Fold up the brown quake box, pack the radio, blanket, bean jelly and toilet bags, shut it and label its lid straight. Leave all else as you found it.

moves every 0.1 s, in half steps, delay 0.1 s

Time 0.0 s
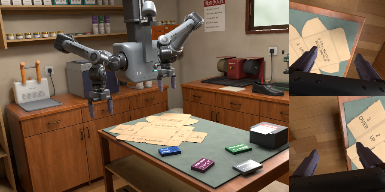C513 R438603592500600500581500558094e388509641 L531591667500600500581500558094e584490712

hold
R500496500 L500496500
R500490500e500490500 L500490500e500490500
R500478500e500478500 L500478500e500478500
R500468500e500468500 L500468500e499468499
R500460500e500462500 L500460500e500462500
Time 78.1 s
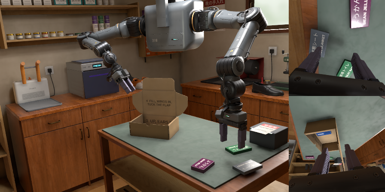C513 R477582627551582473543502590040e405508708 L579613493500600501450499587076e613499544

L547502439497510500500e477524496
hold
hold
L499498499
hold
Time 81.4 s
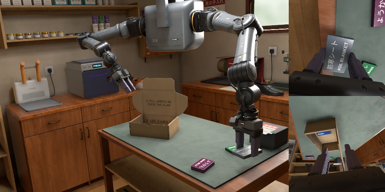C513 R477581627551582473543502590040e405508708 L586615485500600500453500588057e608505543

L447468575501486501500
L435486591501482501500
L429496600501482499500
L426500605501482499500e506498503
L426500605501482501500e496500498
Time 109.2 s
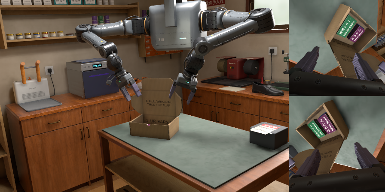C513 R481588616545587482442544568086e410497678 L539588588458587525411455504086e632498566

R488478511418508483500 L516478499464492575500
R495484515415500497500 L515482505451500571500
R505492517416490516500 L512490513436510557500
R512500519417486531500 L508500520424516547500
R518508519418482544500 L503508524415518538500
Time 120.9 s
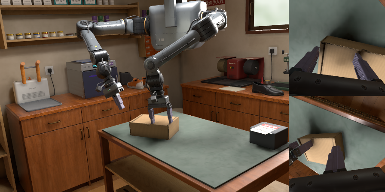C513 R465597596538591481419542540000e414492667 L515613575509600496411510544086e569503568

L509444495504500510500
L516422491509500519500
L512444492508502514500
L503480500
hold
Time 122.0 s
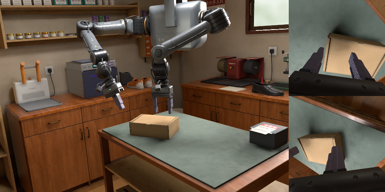C513 R465597596538591481419542540000e414492667 L517600575500600500410500544065e581495563

B510530484
B513541479
B516549475
B519555471
B520559469
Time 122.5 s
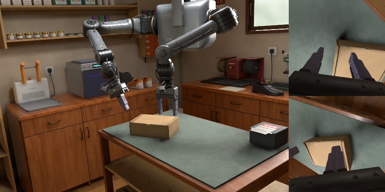C513 R473597589537591479421542545000e426492662 L523600564500600500413500550065e586495549

B520560469
B520557470
B518552472
B515545476
B512535481
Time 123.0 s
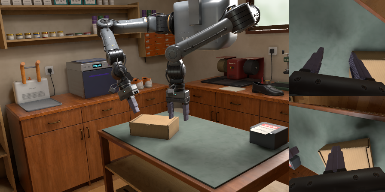C513 R486597574534591475427542554000e448492653 L533600543500600500420500560065e593495521

B508524487
B504512494
hold
hold
hold
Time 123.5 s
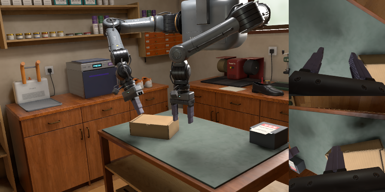C513 R490597568533591474429542557000e455492648 L536600536500600500422500563065e595495511

hold
hold
hold
L547502486515506510500
L594504472529512522500
L619506463535512525500
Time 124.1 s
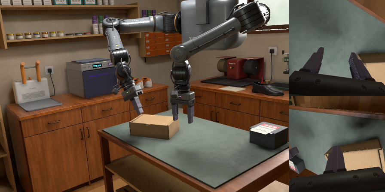C513 R489597569533591474429542557000e455492649 L538600536497600505424495564065e601496508

L613506468536514527500
L610506468536514527500
R504498504501500501500 L611504467536514527500e650504513
R522492532505494509500 L611504467536514527500e624504521
R543484561509488519500 L611506467536514527500e597506524
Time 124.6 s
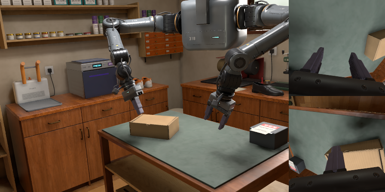C513 R490597569533591474429542557000e455492649 L570601526476589538438456565065e650498503

R553482577512488522500e498480513 L611506470536514524500
R553480577513488523500e498492507 L610504468535514525500
R553482574513486523500e502492490 L610506468535514525500e518522510
R554482572512486522500e505482473 L610506468536514524500e486534500
R550482571514488520500 L603504472536514524500e448536488
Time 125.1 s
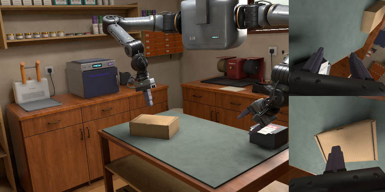C513 R503592588516598486417521551000e455488650 L601603517464564568461424551065e667501508

R546482567512488519500 L594504475533512524500e413542480
R532488546508492514500 L563502479521508516500e420534485
hold
R501498501 L500500500
hold
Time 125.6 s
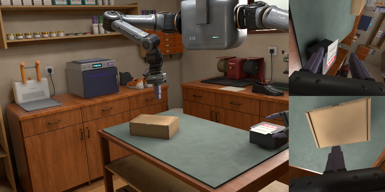C513 R513588602503600494411505545000e457484641 L621603511461541583478409535065e652509505

R500500500
L500500500
L499506501504500502465
L497522506514500509500
L494536511521500516500
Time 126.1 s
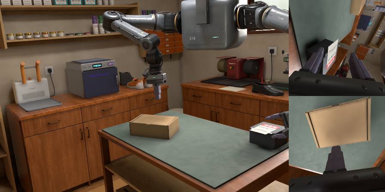C513 R513588602503600495411505545000e457484641 L621604512461538584480408532065e651510505

L494540514525500518500
L495534518522500515500e475572523
L491522525515500510500e501540516
L488512528510498507500e512514507
L486506529e518500502
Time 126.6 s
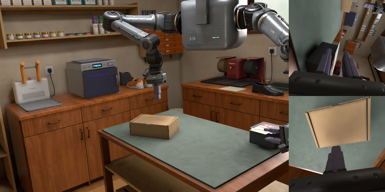C513 R513588602503600495411505545000e457484641 L618613517458516589492401514030e641527509

L488504528503500503500e518494499
L492500515
hold
hold
L500500500500500500470
hold
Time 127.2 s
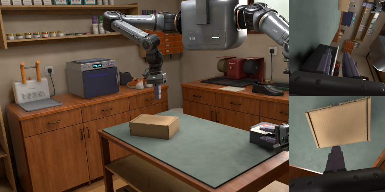C513 R513588602503600495411505545000e457484641 L616613521457514589494401512030e645527510

hold
hold
hold
hold
hold
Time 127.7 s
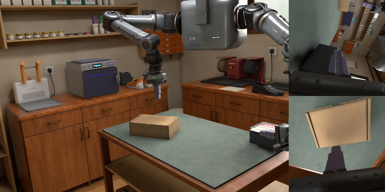C513 R513588602503600495411505545000e457484641 L616613521457513589494401512000e645527510

hold
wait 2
L500484500501500501500
L501466501504500504500
L501452501505500506500
L496444498507500504500
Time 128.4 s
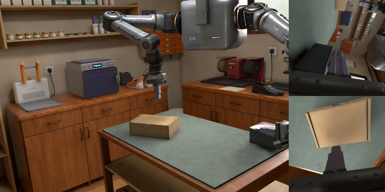C513 R513589602503600495411505545000e457484641 L617608522457510590496401510000e646524509

L474440486507500504500
L447442481504498504500
L419460507501492504500
L404480541501488504500
L399494559498486504500e566524523
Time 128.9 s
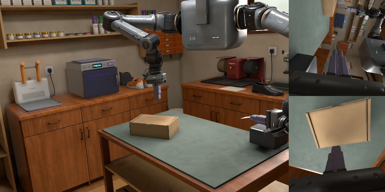C513 R513588601503600495411505545000e457484641 L603595522453506588500400506000e649515506

L396496562496484504500
L393496562496480504500
L390498564497480503500
L390498564497480503500
L390498564496480504500
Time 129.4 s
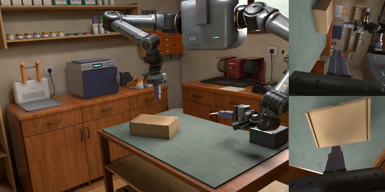C513 R513588602503600495411505545000e457484641 L574594539441506580502400509000e663526514

L390500567496480504500
L390500567497480503500
L390500567497482503500
L389498569496482504500
L389500569496480504500
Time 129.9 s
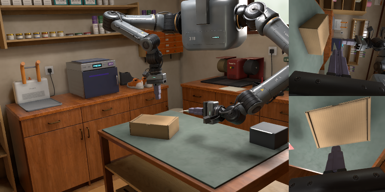C513 R513588602503600495411505545000e457484641 L544593557428506569504401513000e660540521

L392502566496482504500
L399506562496486504500
L406512555494490503500e430540525
L415520547493494504500e427530522
L424522539491498505500
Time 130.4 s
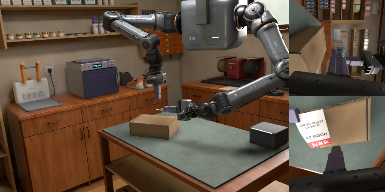C513 R513589602503600495411505545000e457484641 L516595573420506560506402518000e644553528

L448530527490498504500
L475540515490498504500
L494546505489500505500
L499544501489500505500
L500526500
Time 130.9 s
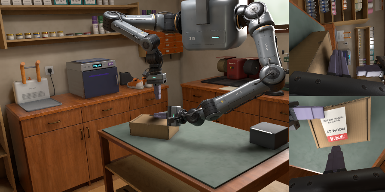C513 R513589602503600495411505545000e457484641 L507604578420508559511405528000e631558533

hold
L500502500
hold
R500504500 L500500500
R501530499
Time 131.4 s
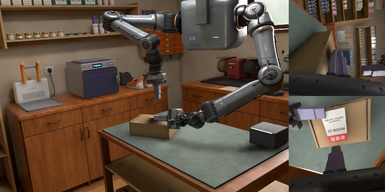C513 R513589602503600495411505545000e457484641 L507607578419508558512405529000e630559534

R500562497501498499500
R500578497
R499578499
R499568499e503564503
R500556500e503554506
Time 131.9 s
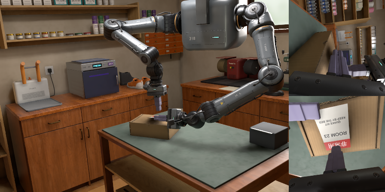C513 R513606601504600496411505544000e458495638 L507607578419508558512405529000e630559534

R500542500e504536502
R499528499
R500516500
L500500500500500500520
hold
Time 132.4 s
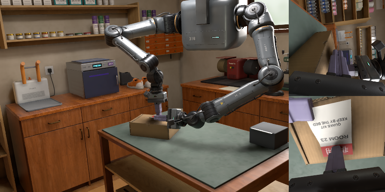C513 R513613601504600496411506544000e458503639 L507607578419508559512405529000e630559534

hold
hold
hold
hold
hold
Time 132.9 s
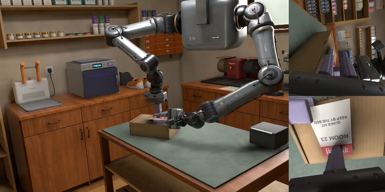C513 R513613601504600496411506544000e458503639 L507607578419508559512405529020e630559534

hold
hold
hold
L503500497
L513500491
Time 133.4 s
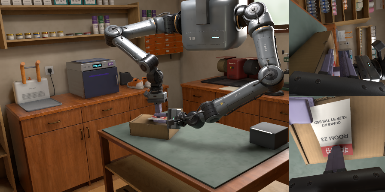C513 R513613601504600496411506544000e458503639 L507607578419508559512405529020e630559534

L525500482
L532500478
R500508500 L533498477500500500505
R499498499 L546486468
R497488494 L562474455500500500510
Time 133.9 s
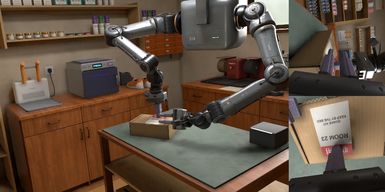C513 R513613601504600496411506544000e458503639 L514606573419508558511405529020e635557532

R487486474 L571466447
R479492457 L568466450
R484510466 L545480469
R493524487 L516494491
R499520501 L500500503
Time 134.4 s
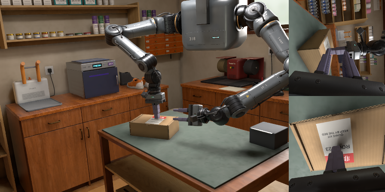C513 R510613594504600495411506544000e459502637 L529599562419509558511405530030e652549526

R499510501
R497500500
R496488496
R487484477
R479492460
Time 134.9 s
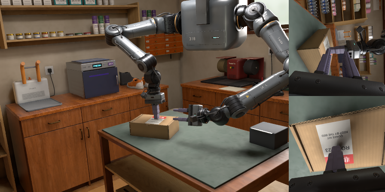C513 R509612593504600496411505544000e459502636 L529599562419508558511405529030e652549526

R484510468
R495524489e506506486
R500520500e504508493
Re500504500
R499500499
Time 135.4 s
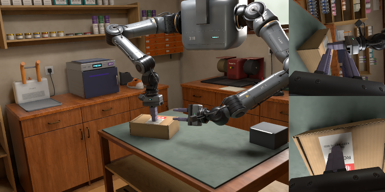C513 R506614588504600496411506544000e460502633 L529599562419508558511405529030e651549526

R497488494
R488484476
R480492461
R485510470
R495524489
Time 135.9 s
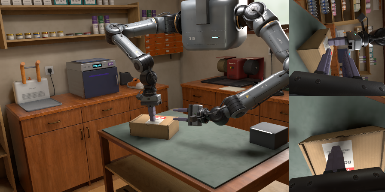C513 R503612582504600495411505544000e460501632 L529599562419508558511405529030e651549526

R500520500
R500510500
hold
hold
R501486504499500501510
R502460511499500501520
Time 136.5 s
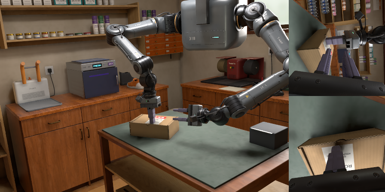C513 R503614581504600496411505544000e461502631 L529599562419508558511405529030e651549526

R502438528
R500430547500500500540e482454545
R501428557e481452553
R502428558500500500540e484454559
R502428561500500500530e488458560
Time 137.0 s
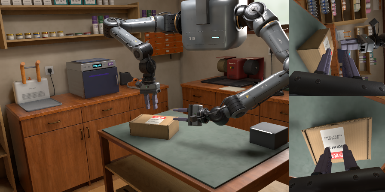C513 R504596592504600495411505544038e457492640 L529599562419508558511405529030e651549526

R502432555e493462556
R502460534e495476538
R500486508
hold
R500502500
